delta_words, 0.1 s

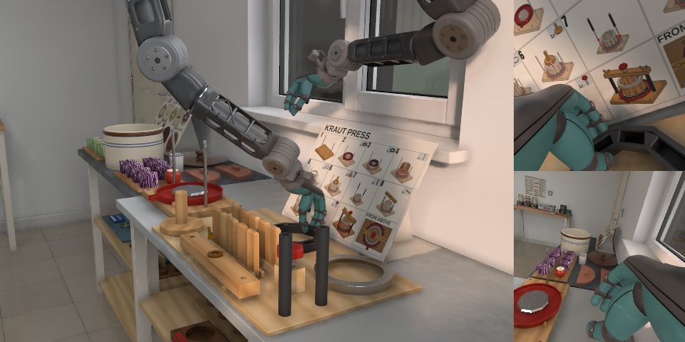R 99 154 1450, -45 89 5, -28 -20 94, 20, tips 15 30 124, 23 65 125, 6 65 125, -10 40 66. L 137 434 1257, -1 100 1, -67 1 -74, 25, tips 15 -26 124, 24 -66 125, 6 -66 125, -10 -40 66. Base. Camera 466, 0 22 97, 100 0 0

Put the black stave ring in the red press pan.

R open 1t500500500i500500500m500500500r500500500 L right 0 close 4t500496499i500502500m500502499r500500500 B500500500
